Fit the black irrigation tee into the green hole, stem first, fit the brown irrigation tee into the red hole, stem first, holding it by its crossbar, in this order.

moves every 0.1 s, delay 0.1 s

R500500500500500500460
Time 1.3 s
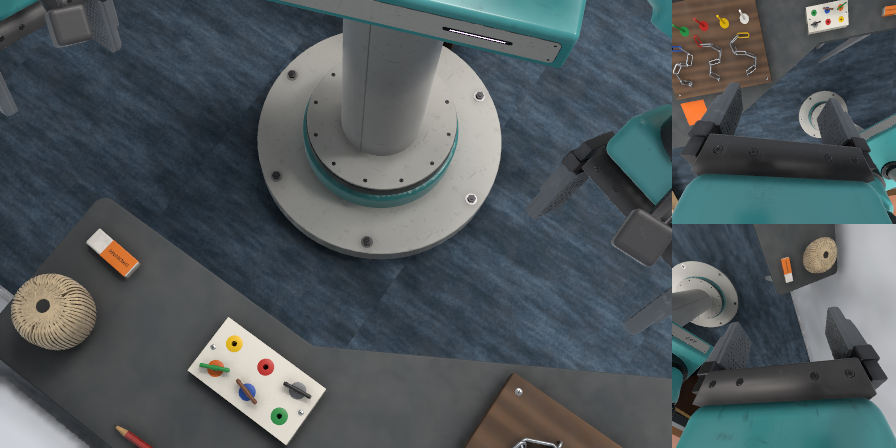C574 R440652327503593463433475430094 L546640283460584463442508581094

R504501495499499498460
R510504486499497495460
R516507476498496493460
R523511468497496491460
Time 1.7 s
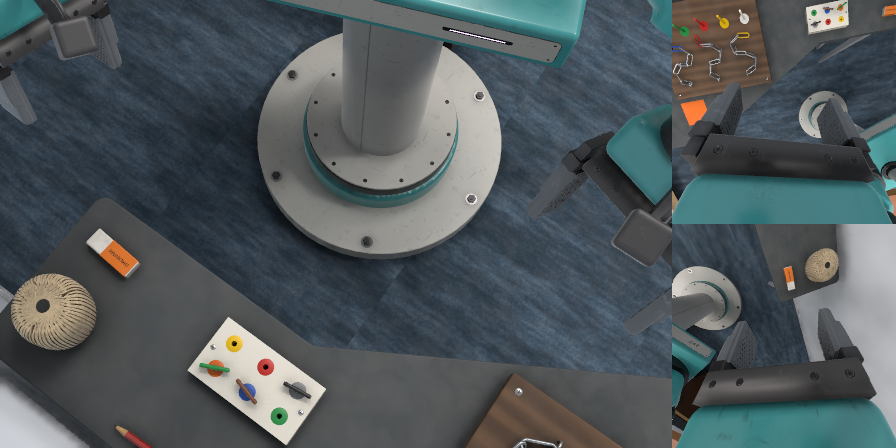C574 R444654321510592462434477428067 L546640283460584463442508581094

R527513463497495491460
R527513462498495491461
R528515462498495491500
R527516464497495491500
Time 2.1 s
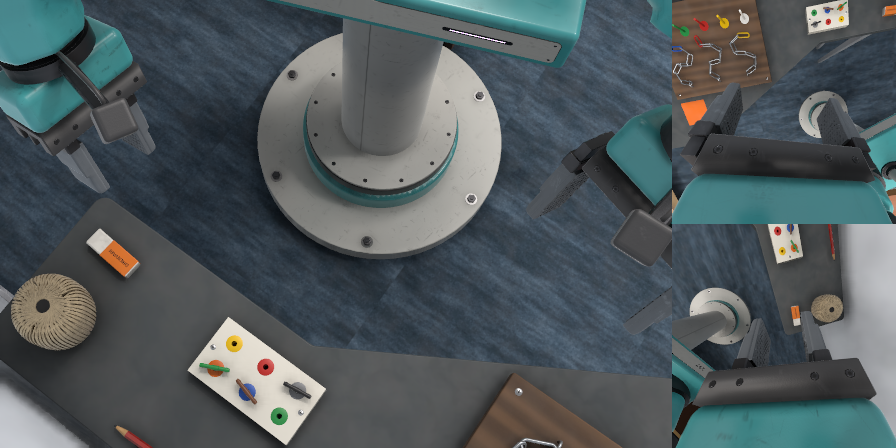C574 R456660305525588460437484424031 L546640283460584463442508581094

R527516463497495490500
R526517464497495490500
R526519465497495491500
R526521466497495491500
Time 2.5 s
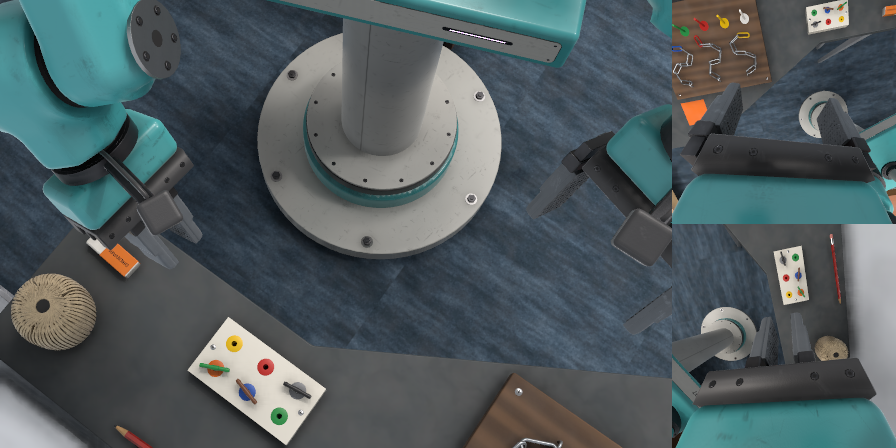C574 R468668289540582459440489420019 L546640283460584463442508581094

R526523467497495491500
R525525467497495490500
R524527469497495490500
R523530472497495490500
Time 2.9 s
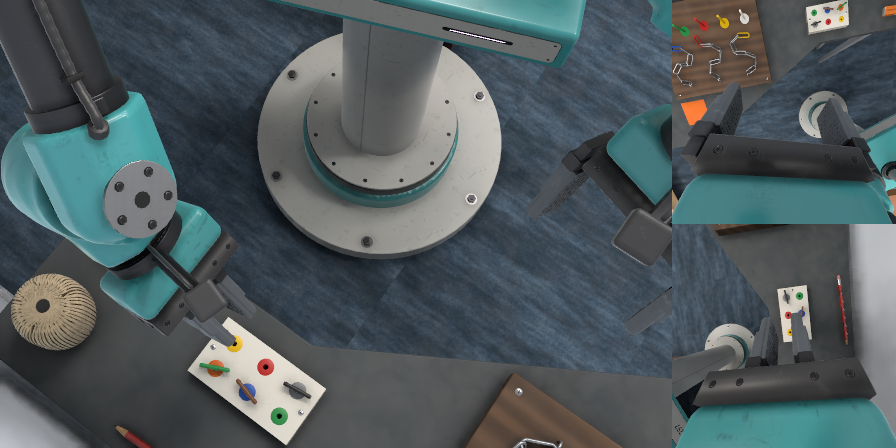C574 R479679275554574459445494417019 L546640283460584463442508581094

R522533475497495490500
R520536478497495491500
R516534483497495491500
R511530489497495490500
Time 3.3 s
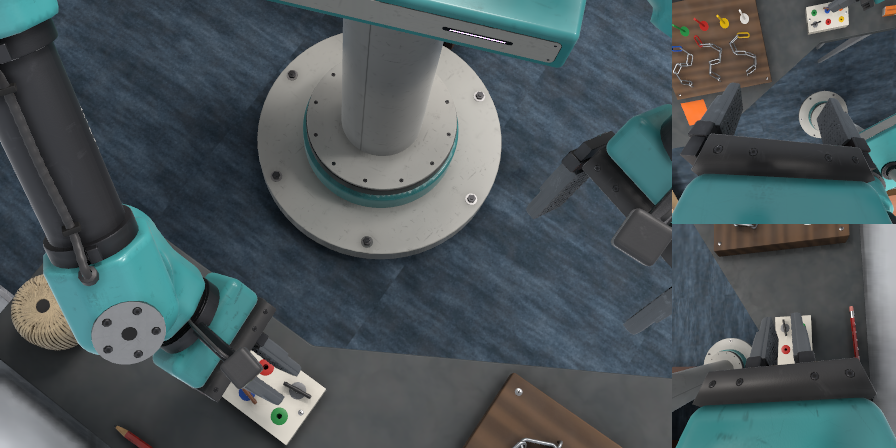C574 R488694265567564461451498413019 L546640283460584463442508581094

R507522494498496492500
R504514498499498496500
R501508500
R500504500500500499500
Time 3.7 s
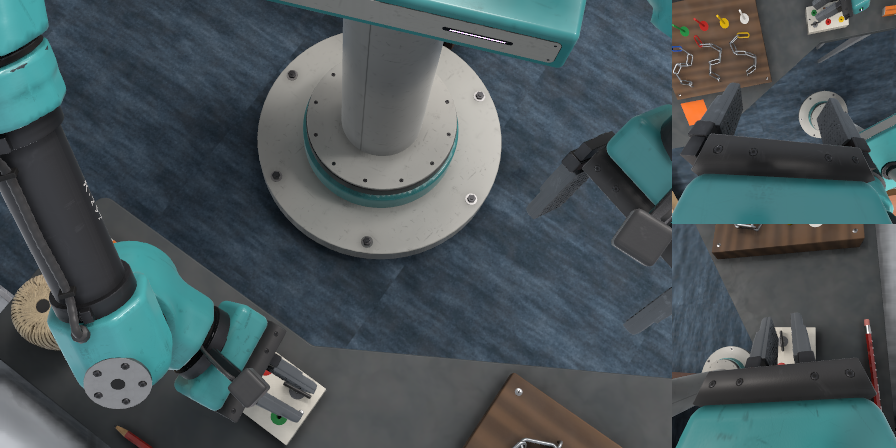C574 R491701263572558462454499411019 L546640283460584463442508581094

hold
hold
hold
R501504502
R503507504
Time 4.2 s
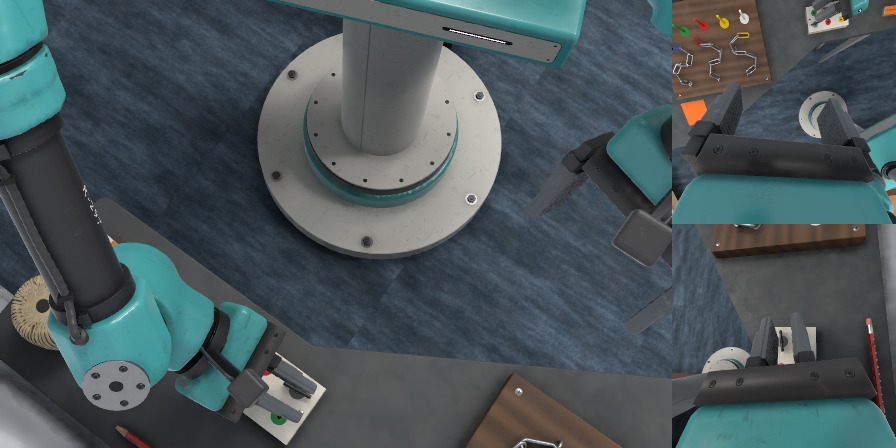C574 R491701263573557462454500411019 L546640283460584463442508581094

R504509504
R503509503
R502510503
R502509502
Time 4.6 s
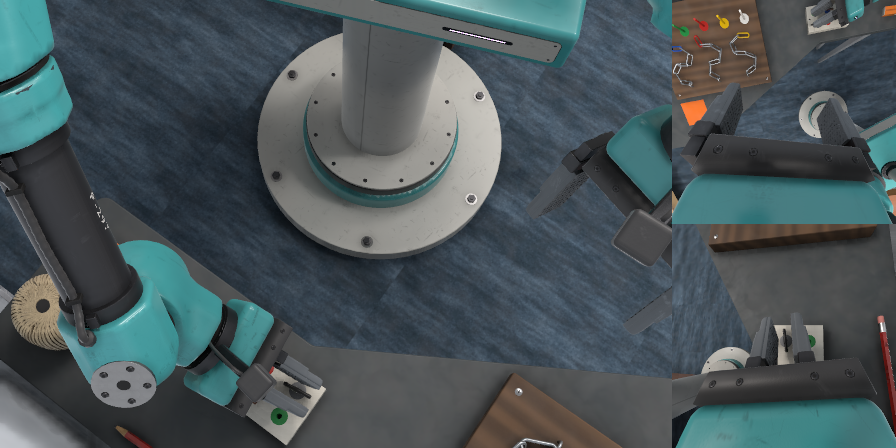C574 R492705265573557462454500411019 L546640283460584463442508581094

R501507501
R500504500
R500502500
hold
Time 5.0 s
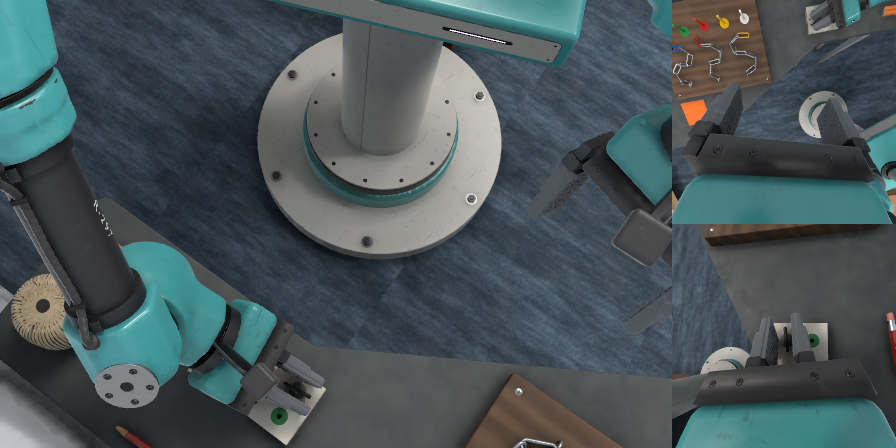C574 R492708265573557462454500411019 L546640283460584463442508581094

hold
R500500500500500500480
hold
hold
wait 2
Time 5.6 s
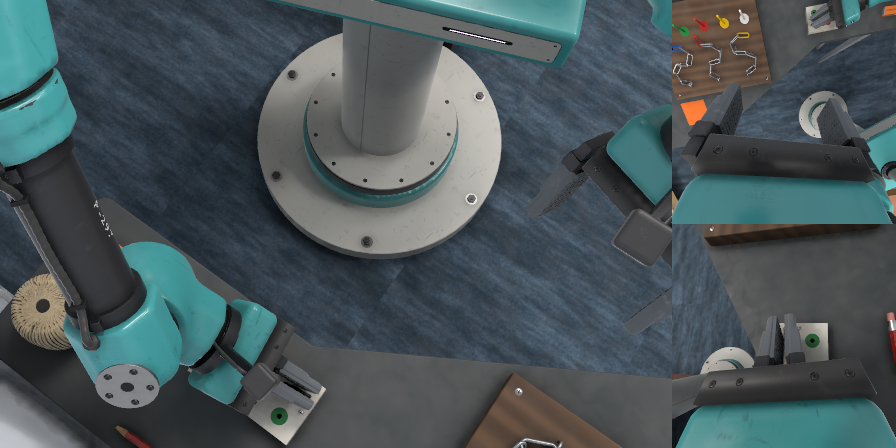C574 R492708265573557462454500411005 L546640283460584463442508581094

hold
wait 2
R500498500
R500495500
R500493500
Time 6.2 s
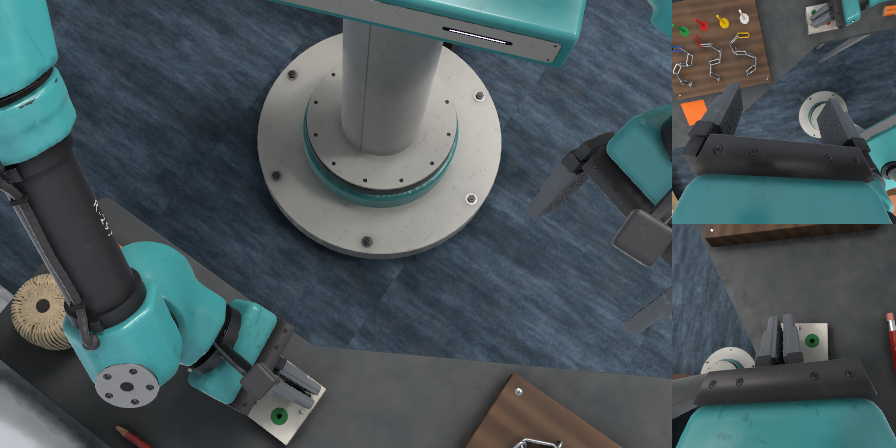C574 R492707265573557462454500411004 L546640283460584463442508581094

R499491499
R497491495
R494492491
R491496488
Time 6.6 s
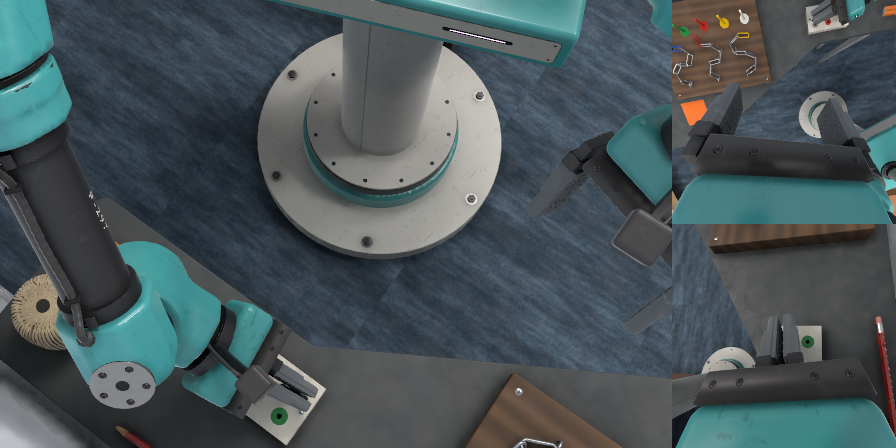C574 R491703263573557462454500411004 L546640283460584463442508581094

R490501487
R493505491
R496505494
hold
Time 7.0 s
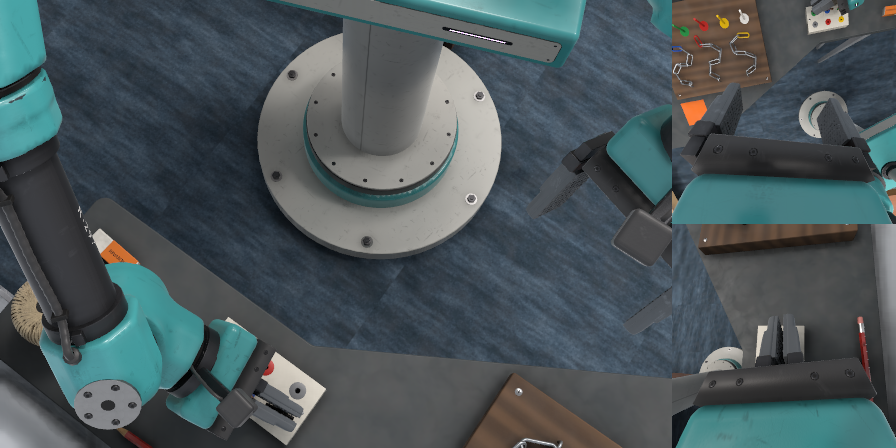C574 R488704259573557462454500411004 L546640283460584463442508581094

hold
hold
R500502500
R500504500
R500505500
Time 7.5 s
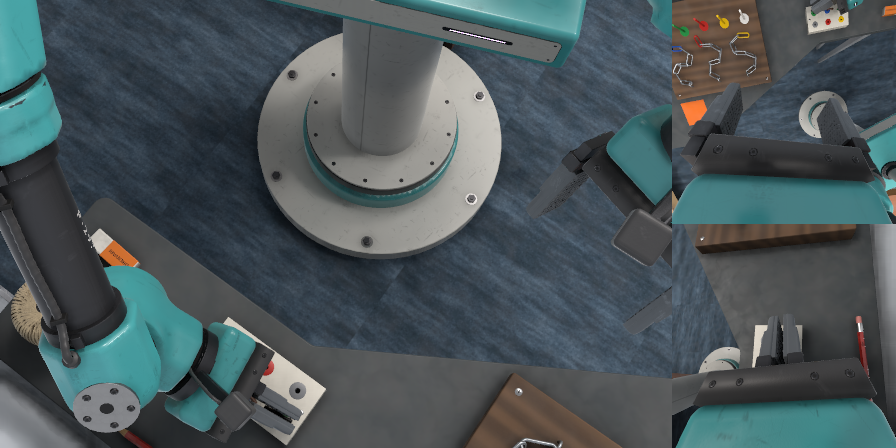C574 R488705259573557462454500411004 L546640283460584463442508581094

R500506500
R500507500
R500506500
hold
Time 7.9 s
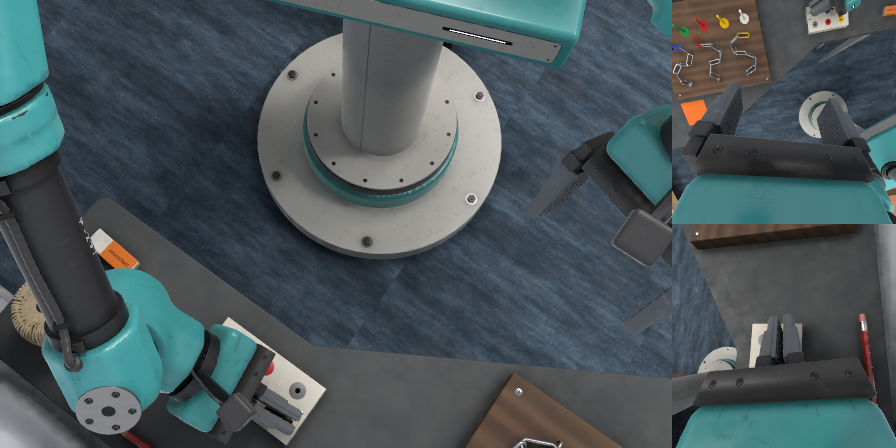C574 R488708259573557462454500411004 L546640283460584463442508581094

hold
R500501500500500500516
hold
hold
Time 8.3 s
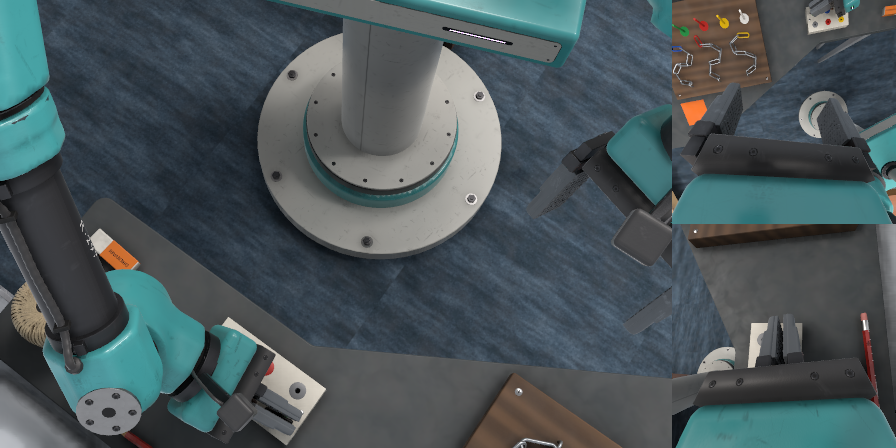C574 R488708259573557462454500411008 L546640283460584463442508581094

hold
R500499500
R500494500
R499488500500501500500
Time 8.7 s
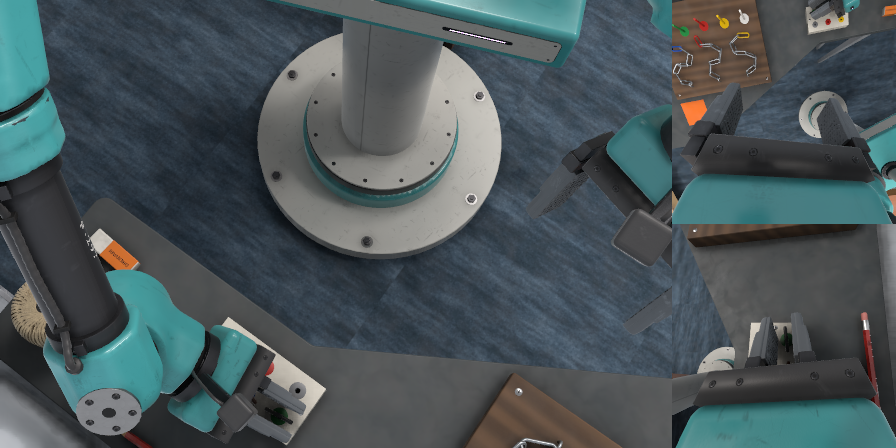C574 R488708259573557462454500411020 L546640283460584463442508581094

R497483501500507500500
R493481503500514500500
R488485507500517500500
R483493509500517500500
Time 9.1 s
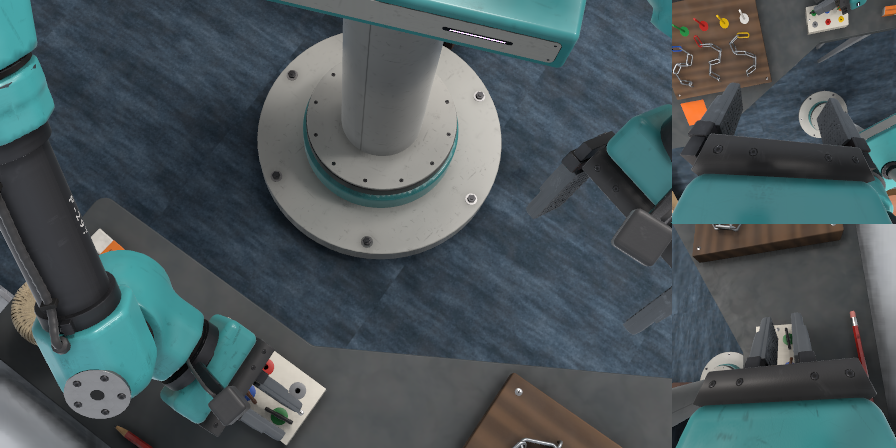C574 R486701259568557454445500417020 L546640283460584463442508581094

R481501510500515500500
R482507510500513500500
R488509507500509500500
R495507504
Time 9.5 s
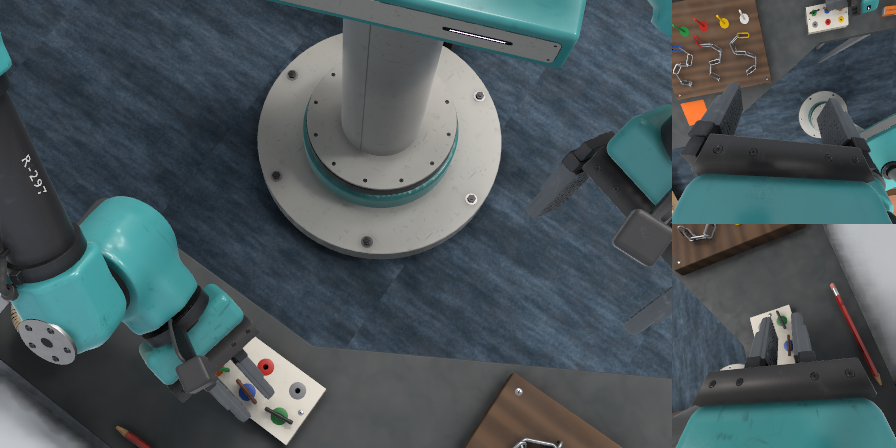C574 R478701264554558439426500433020 L546640283460584463442508581094

R499505501500501500500
R499503500
hold
hold
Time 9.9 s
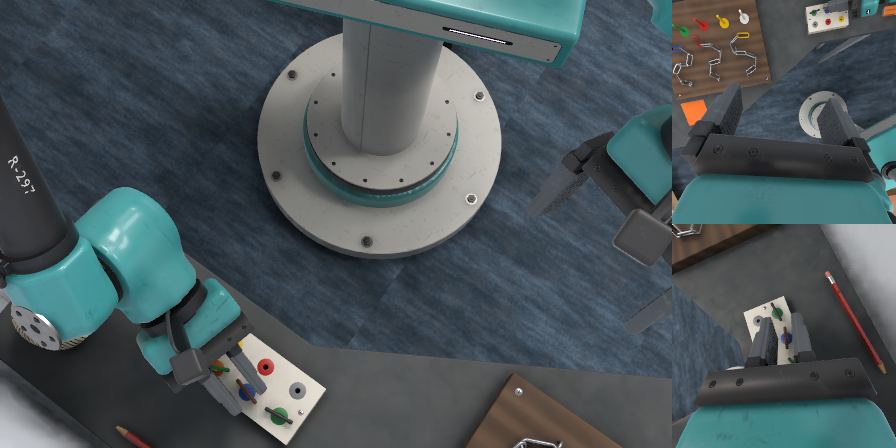C574 R477703265553558438424500435020 L546640283460584463442508581094

hold
R502503499
R503507499
R503509499
R502509499
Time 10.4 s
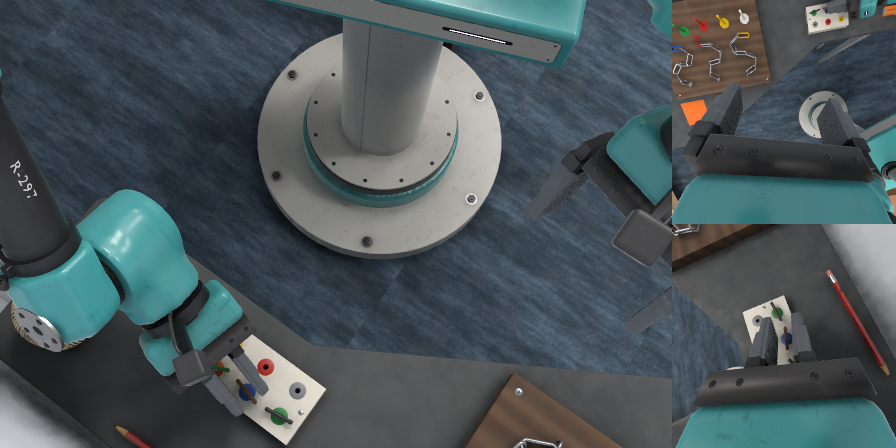C574 R478705264553558438424500435020 L546640283460584463442508581094

R501506499
R500504500
hold
hold
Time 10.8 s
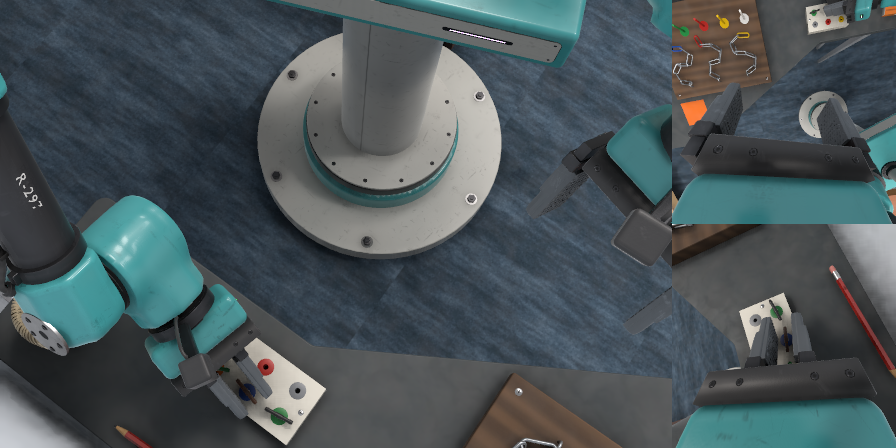C574 R478708264553558438424500435020 L546640283460584463442508581094

hold
R500500500500500500480
hold
hold
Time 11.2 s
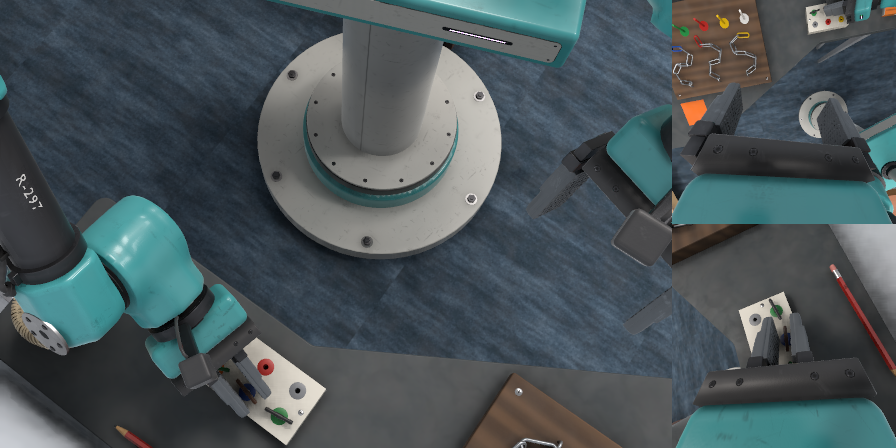C574 R478708264553558438424500435008 L546640283460584463442508581094

hold
hold
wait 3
R500498500
R500496500
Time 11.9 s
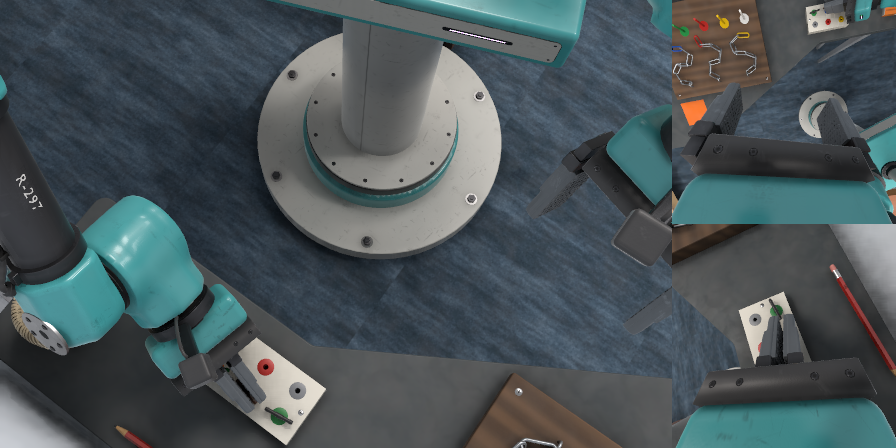C574 R478707264553558438424500435004 L546640283460584463442508581094

R500493500
R501491501
R504490505
R507492509
